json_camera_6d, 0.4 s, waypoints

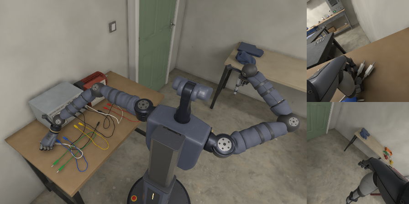R 522 -86 1189, -7 73 68, 49 -57 66, 96, tips 15 -12 123, 21 106 124, 4 106 125, -13 107 122, -28 104 102. L -693 293 1253, -26 65 72, 40 -61 69, 10, tips 18 -29 106, 18 -64 108, 6 -44 75, -10 -40 66, -21 -39 60. Base. Camera 1107, 7 -73 -68
{"right": {"position": [0.522, -0.086, 1.189], "rotation": [-0.868, -0.378, 0.321, 0.491, -0.568, 0.660], "gripper": 0.096, "thumb": [0.015, -0.012, 0.123], "index": [0.021, 0.106, 0.124], "middle": [0.004, 0.106, 0.125], "ring": [-0.013, 0.107, 0.122], "little": [-0.028, 0.104, 0.102]}, "left": {"position": [-0.693, 0.293, 1.253], "rotation": [-0.880, -0.464, 0.097, 0.396, -0.607, 0.690], "gripper": 0.010, "thumb": [0.018, -0.029, 0.106], "index": [0.018, -0.064, 0.108], "middle": [0.006, -0.044, 0.075], "ring": [-0.010, -0.040, 0.066], "little": [-0.021, -0.039, 0.060]}, "base": [0.000, 0.000, 0.000]}

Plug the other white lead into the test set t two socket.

{"right": {"position": [0.521, -0.087, 1.189], "rotation": [-0.868, -0.378, 0.321, 0.491, -0.568, 0.660], "gripper": 0.096, "thumb": [0.015, -0.012, 0.123], "index": [0.021, 0.106, 0.124], "middle": [0.004, 0.106, 0.125], "ring": [-0.013, 0.107, 0.122], "little": [-0.028, 0.104, 0.102]}, "left": {"position": [-0.693, 0.296, 1.255], "rotation": [-0.883, -0.459, 0.096, 0.391, -0.609, 0.690], "gripper": 0.005, "thumb": [0.018, -0.029, 0.106], "index": [0.019, -0.056, 0.108], "middle": [0.006, -0.044, 0.074], "ring": [-0.010, -0.040, 0.066], "little": [-0.021, -0.039, 0.060]}, "base": [0.000, 0.000, 0.001]}
